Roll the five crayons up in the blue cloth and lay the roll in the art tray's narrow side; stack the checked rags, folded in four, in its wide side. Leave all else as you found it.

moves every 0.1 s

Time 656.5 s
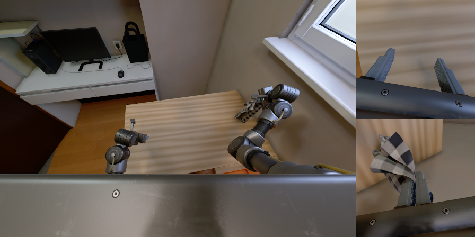C558 R622641373509584554479449583004e572627290 L442676328503591542598505482070e435642230 E500558

hold
hold
hold
hold
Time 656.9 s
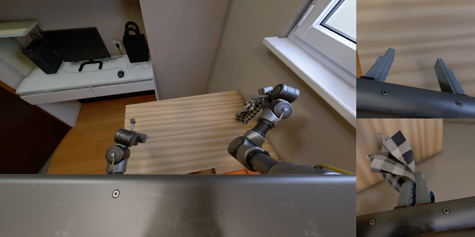C558 R622641373509584554479449583004e572627290 L442676328503591542598505482070e435642230 E500558

hold
hold
hold
hold
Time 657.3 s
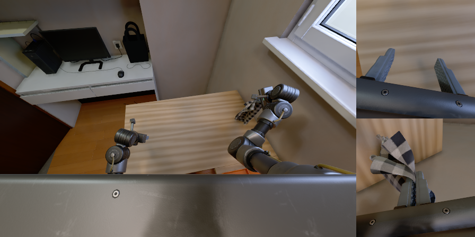C558 R622641373509584554479449583004e572627290 L442676328503591542598505482070e435642230 E500558

hold
hold
hold
hold
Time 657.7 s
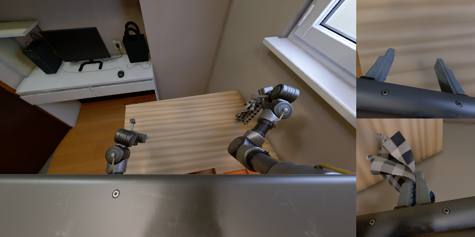C558 R622641373509584554479449583004e572627290 L442676328503591542598505482070e435642230 E500558

hold
hold
hold
hold
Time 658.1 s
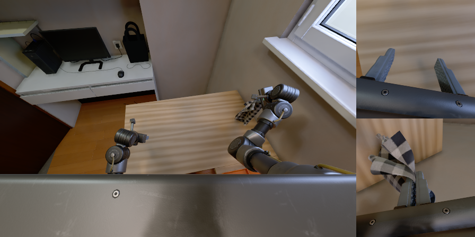C558 R622641373509584554479449583004e572627290 L442676328503591542598505482070e435642230 E500558

hold
hold
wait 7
R500503499499500500500
R501506498498500500500
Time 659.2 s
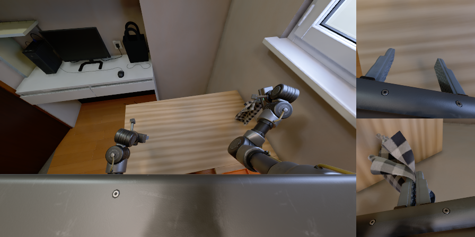C558 R622641373509584553479449584004e572627290 L442676328503591542598505482070e435642230 E500558

R501511495497500501500
R501515494497500501500
R501519493497499501500
R502520492497499501500
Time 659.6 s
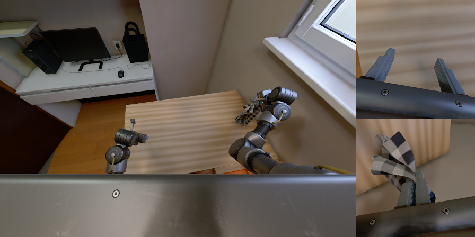C558 R622647371508586550479452586004e573628288 L442676328503591542598505482070e435642230 E500558

R502520490497500501500
R502518490497500501500
R502516490497500501500
R502515490497500501500
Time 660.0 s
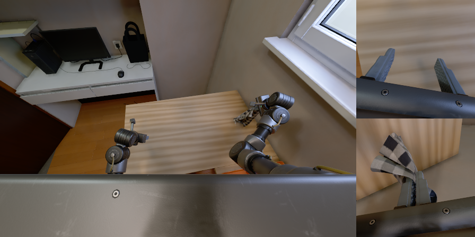C558 R623655367506589546480456587004e573630285 L442676328503591542598505482070e435642230 E500558

R502516489497500500500
R503515488497500500500
R503514487497500500500
R503514486497500501500
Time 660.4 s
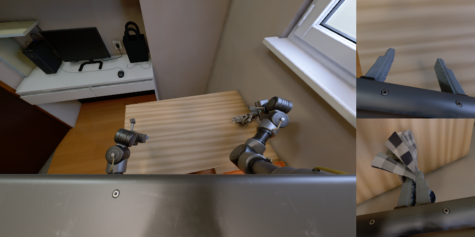C558 R624661362506590542480460589004e574632282 L442676328503591542598505482070e435642230 E500558

R502515486497500501500
R502514486497500500500
R503514484497500500500
R503513483497500500500
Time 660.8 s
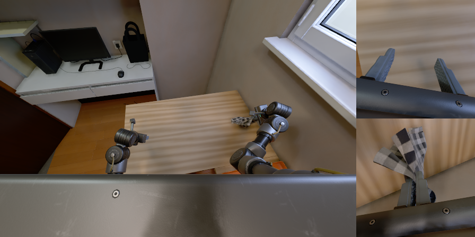C558 R626667356505592538480463591004e574633278 L442676328503591542598505482070e435642230 E500558

R503513483
R503512484497500500500
R503511483497500501500
R503510483497500501500
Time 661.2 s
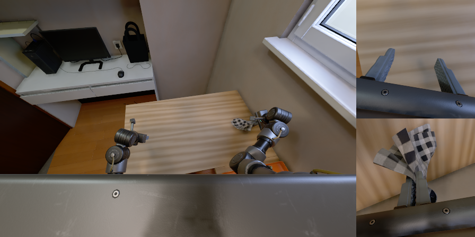C558 R627671350505593535480466592004e573635275 L442676328503591542598505482070e435642230 E500558

R503510482497500500500
R504510480
R505510478498500500500
R504510476497500500500
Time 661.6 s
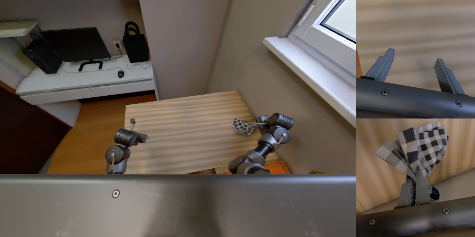C558 R628676341504595532480469593004e571636271 L442676328503591542598505482070e435642230 E500558

R504509474
R505509473497500500500
R505509474497501500500
R505509474497501500500
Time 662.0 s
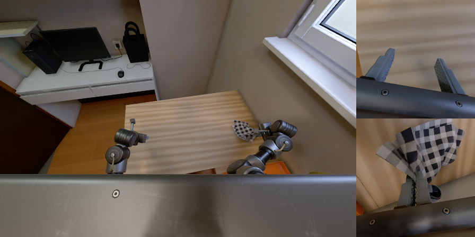C558 R630680331505596528481473594004e569638267 L442676328503591542598505482070e435642230 E500558

R504508475498500500500
R504507477498500500500
R503506480497500500500
R503505483
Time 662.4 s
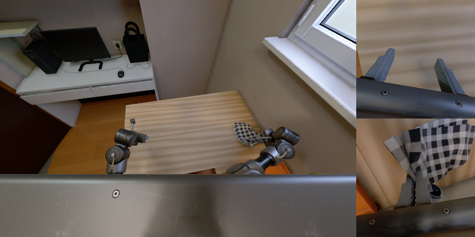C558 R632683321505597525481476595004e567639264 L442676328503591542598505482070e435642230 E500558

R503503488498500500500
R502502492
hold
hold
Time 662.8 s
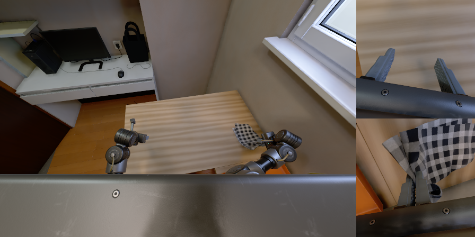C558 R632684318505597524481478596004e567639263 L442675328503591542598505482070e435642230 E500558

hold
hold
hold
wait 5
R500500497
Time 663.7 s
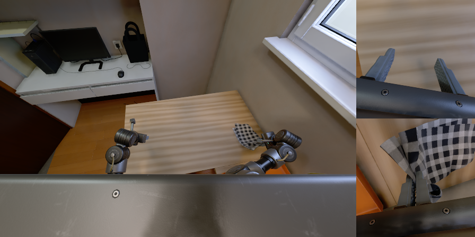C558 R632684318505597524481478596004e567639263 L442676328503591542598505482070e435642230 E500558

R501500493500500499500
R502501488
R502501483
R503501479499500499500
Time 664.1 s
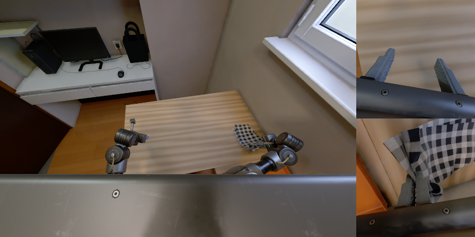C558 R633684313505597524481478596004e565639262 L442676328503591542598505482070e435642230 E500558

R503501477
R504502475e490501494
R503502475e489500497
R503502475499500499500e491500497
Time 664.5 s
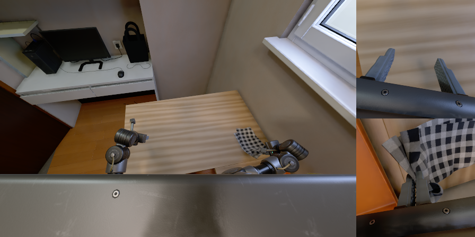C558 R634685304506597523481478596004e561640261 L442676328503591542598505482070e435642230 E500558

R503502477
R503503480499500499500
R504503480500500499500
R503505480500501498500
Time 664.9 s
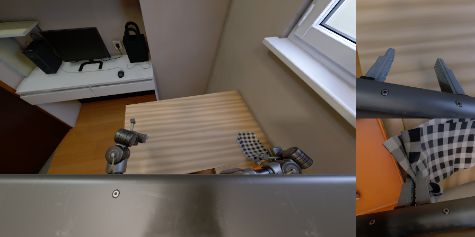C558 R636686295508597523480479596004e559639261 L442676328503591542598505482070e435642230 E500558

R503506479499501498500
R503507478
R503506478499500499500
R502507481e500499503
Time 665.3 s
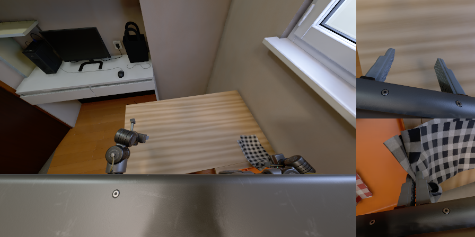C558 R637689286510597522480480596004e557640260 L442676328503591542598505482070e435642230 E500558

R503507482499500498500e502500501
R503506484e502500500
R502505486e501500498
R501504491e501500497
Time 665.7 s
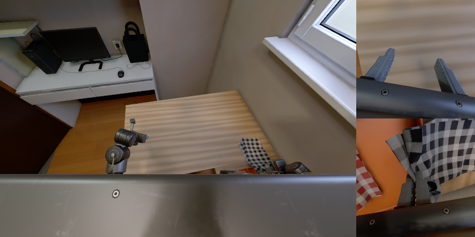C558 R638691280511597521480481596004e558640260 L442676328503591542598505482070e435642230 E500558

R501503493499500499500e501501496
Re501501497
hold
hold
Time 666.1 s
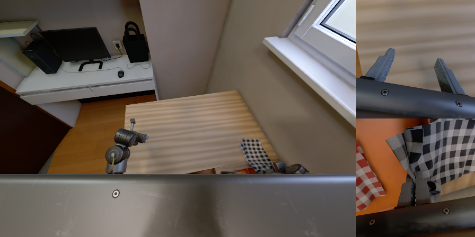C558 R638692278512597521480482596004e558640259 L442675328503591542598505482070e435642230 E500558

hold
hold
R500502500
R500505499
R500508498
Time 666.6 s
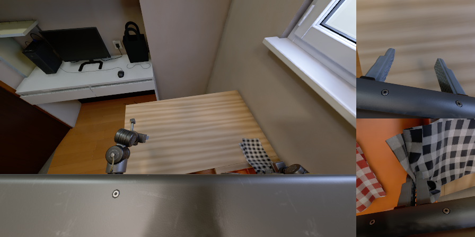C558 R638693278512597521480482596004e558640257 L442675328503591542598505482070e435642230 E500558

R500509498
R500508498
R500506498501500500510
hold
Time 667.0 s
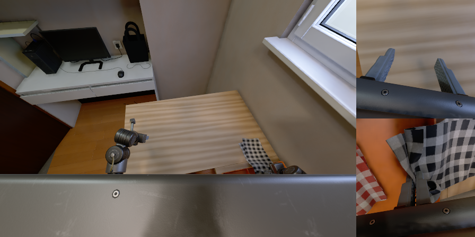C558 R638696277512597521480481596005e559641254 L442675328503591542598505482070e435642230 E500558

R500501499500500500500
hold
R501500499500500500513
R500500500500500500500
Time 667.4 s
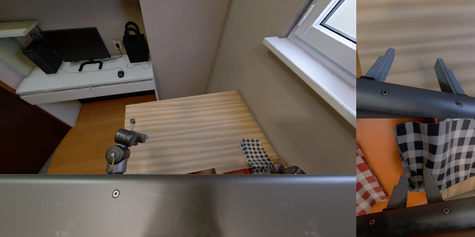C558 R638697277512597521480481596027e559641254 L442675328503591542598505482070e435642230 E500558

R500500500
hold
R500500499500500500513
hold
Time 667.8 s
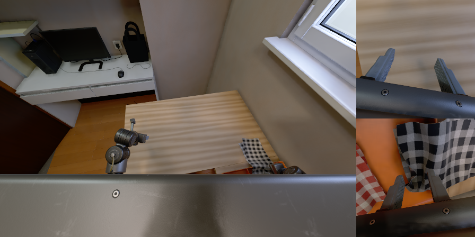C558 R638697277512597521480482596040e559641254 L442675328503591542598505482070e435642230 E500558

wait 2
R500499500
R500492499
R499484499499500500503
R498474500498500501500
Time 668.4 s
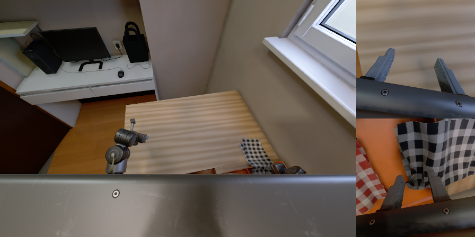C558 R638694276512597521480482596041e558640258 L442675328503591542598505482070e435642230 E500558

R498468499498500501503
R498470499498500501500
R498477499498500501500
R500487499
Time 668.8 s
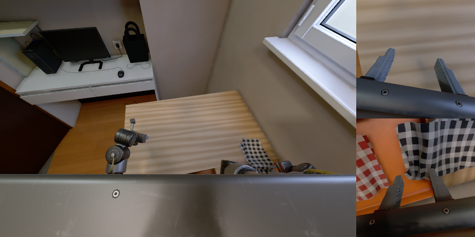C558 R637682276511598518480484597044e559637270 L442676328503591542598505482070e435642230 E500558

hold
hold
hold
hold
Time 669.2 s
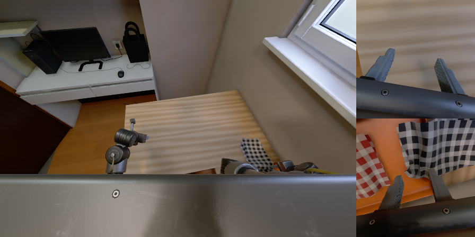C558 R637681276511598518480484597044e559637271 L442675328503591542598505482070e435642230 E500558

R499500504500501501500
R497500510500502502497
R495499518499503502500
R493499526499504503500
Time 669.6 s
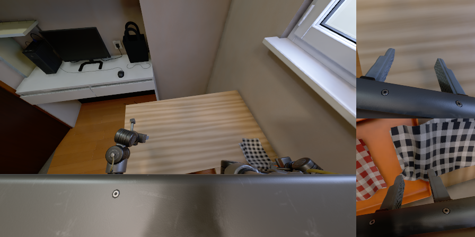C558 R636681281509598516484485598041e559637269 L442675328503591542598505482070e435642230 E500558

R492499532499504503500
R491499536499504503497
R490499539499504503500
R491499540499504503500
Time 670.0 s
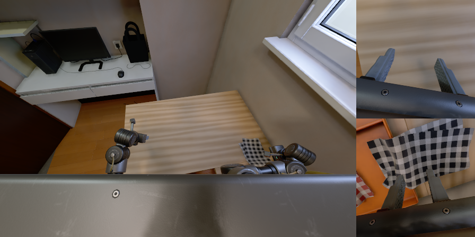C558 R632680296506599514490486599038e560638265 L442675328503591542598505482070e435642230 E500558

R491499538500504504500
R492500535500504503500
R493502532499504502500
R493505530498503501497
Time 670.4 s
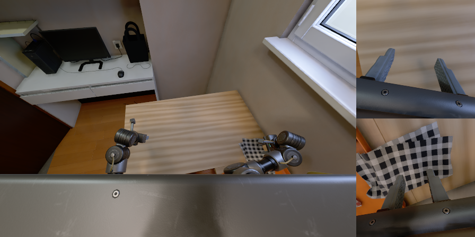C558 R629681310503599512496488599038e565639265 L442675328503591542598505482070e435642230 E500558

R493508531498502501500
R493511531498502501500
R493514531498503501500
R493517531498503501500
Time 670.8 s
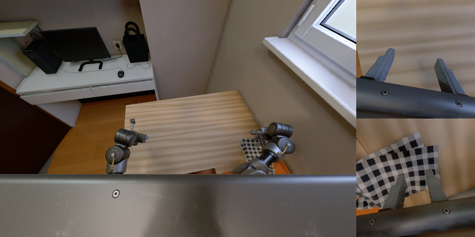C558 R626686323502600508500492600035e574639264 L442675328503591542598505482070e435642230 E500558

R493518529498503501500
R494517527498502501497
R495515523498502501500
R495513519498502501500
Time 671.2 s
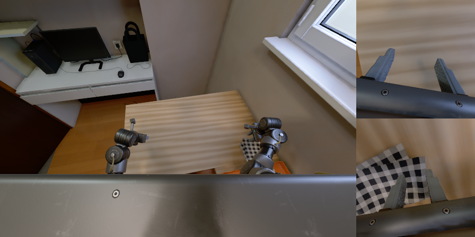C558 R624693333501600504503496600032e583636266 L442675328503591542598505482070e435642230 E500558

R496510514499502501500
R498506509499502500500
R499503504
hold
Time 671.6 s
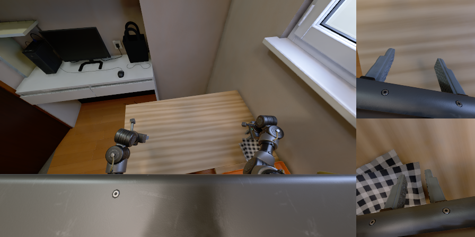C558 R623695336501600503506497600032e586635269 L442675328503591542598505482070e435642230 E500558

hold
hold
R500503500
R500506500499500500500
R501511499497501500500
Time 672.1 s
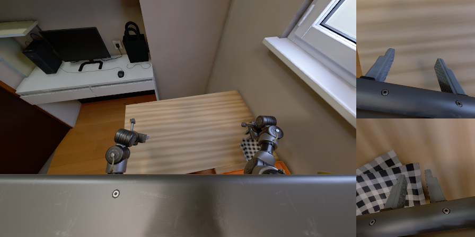C558 R623697336501600502506498600032e587635269 L442675328503591542598505482070e435642230 E500558

R502514499497501501500
R502517499497501501500
R502517499497501500500
R500516499497500500500
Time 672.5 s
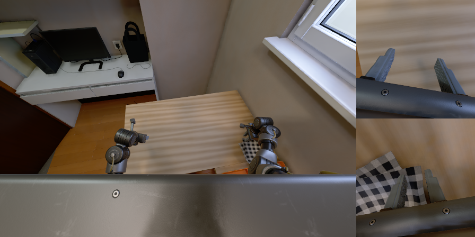C558 R624704336500600497507503600032e591633270 L442675328503591542598505482070e435642230 E500558

R501513499498500500500
R500510500
R500507500
R500505500
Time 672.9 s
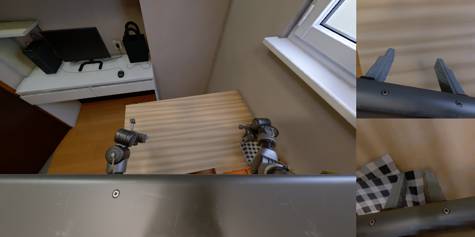C558 R624708336500600496507504600032e593632272 L442675328503591542598505482070e435642230 E500558

R500505500
R500504500
R500502500
hold
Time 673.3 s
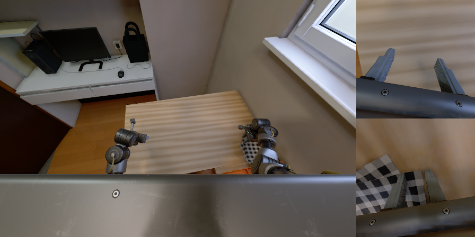C558 R624709336500600496507504600032e594632272 L442676328503591542598505482070e435642230 E500558

hold
R500502499500500500497
hold
R500502499500500500496
R500502499500500500496
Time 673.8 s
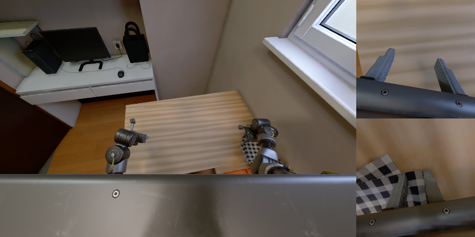C558 R624709336500600495507505600025e594632272 L442675328503591542598505482070e435642230 E500558

R500502498
R499502497500500500496
R499502496
R500502496501500500496
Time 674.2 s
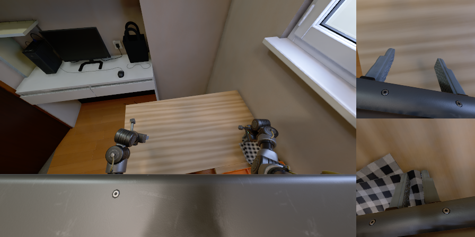C558 R624709335500600495507505600021e594632271 L442676328503591542598505482070e435642230 E500558

R500502496
R499502496500500500496
R499502496
R499503496500500500496
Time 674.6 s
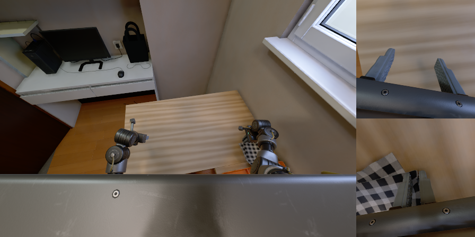C558 R624709333501600496507504600009e593633270 L442675328503591542598505482070e435642230 E500558

R500502496
R500502496500500501497
hold
R499503498500500500503
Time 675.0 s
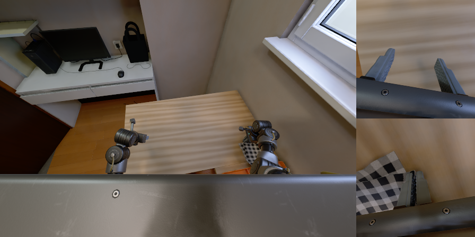C558 R624709333500600496508504600005e593633269 L442675328503591542598505482070e435642230 E500558

hold
R499503498499500500497
hold
R499503498500499500497
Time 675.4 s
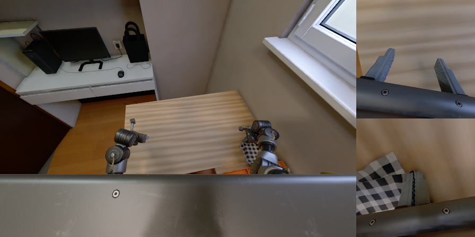C558 R624709333500600496508504600002e593633269 L442675328503591542598505482070e435642230 E500558

hold
hold
hold
R499503498499500500506
hold
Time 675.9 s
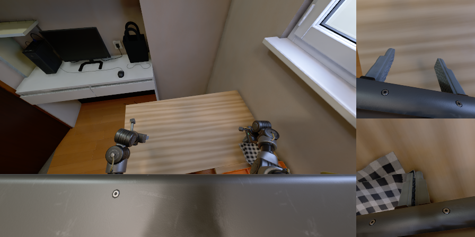C558 R624709332500600496507504600002e593633268 L442675328503591542598505482070e435642230 E500558

R499501498
R499499497
R499497497
R498493497500499500500
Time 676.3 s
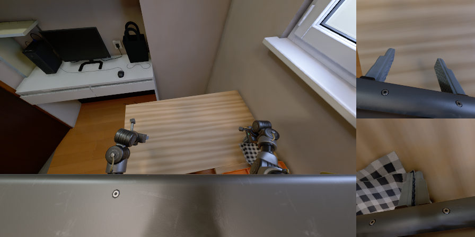C558 R624708332500600496507504600002e592634268 L442675328503591542598505482070e435642230 E500558

R497492497
R498493498500499500500
R499495499
hold
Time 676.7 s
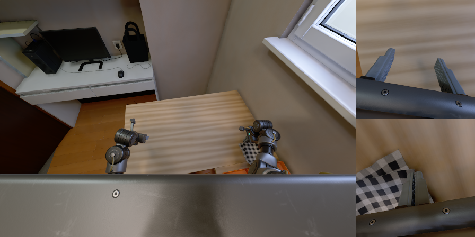C558 R623705331501600496506504600002e590635267 L442675328503591542598505482070e435642230 E500558

hold
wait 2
R499499499500499500500
R498498497500497500500
R497497495500497500500
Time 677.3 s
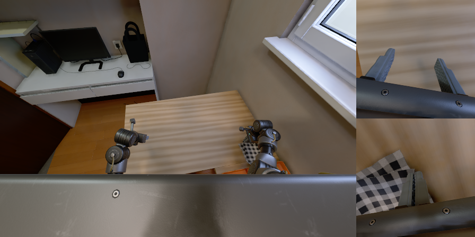C558 R623705331500600496505504600002e590635266 L442675328503591542598505482070e435642230 E500558

R496497493500497500500
R495497492500496501500
R495496491500495501500
R495496491500496500500
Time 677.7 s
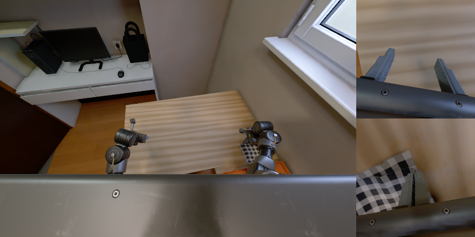C558 R621703327500600496499504600002e587636264 L442675328503591542598505482070e435642230 E500558

R494498492500496500500
R495499491500496500500
R495500492500495500500
R495501492500495500500
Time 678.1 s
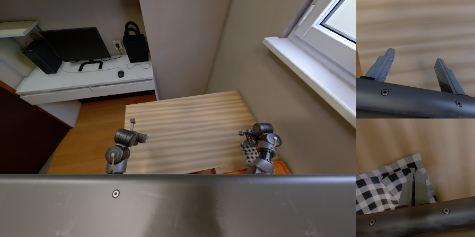C558 R619703324500600496494504600002e584638261 L442675328503591542598505482070e435642230 E500558

R495501491500495500500
R496501491500496500500
R496501492500496500500
R497501495500496500500
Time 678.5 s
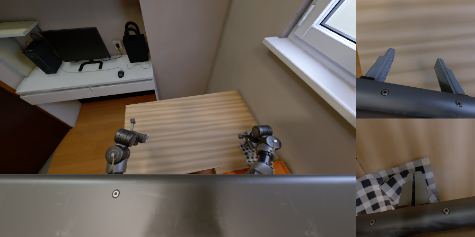C558 R617703321501600496486504599002e582639258 L442675328503591542598505482070e435642230 E500558

R497502496500496500500
R498503499
R498504500
R499505502500499500500
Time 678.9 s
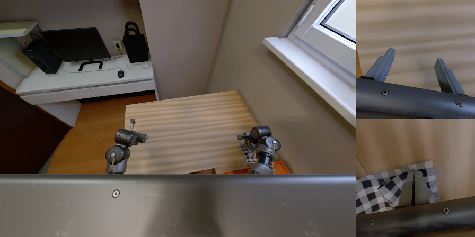C558 R616704320501600496483504598002e582639257 L442675328503591542598505482070e435642230 E500558

R499505503
R499505504500499500500
R499505505
R499504504
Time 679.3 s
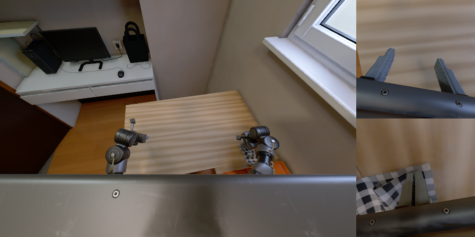C558 R616706321501600496482504598002e584639257 L442675328503591542598505482070e435642230 E500558

R499503502
hold
R500501500
hold
hold
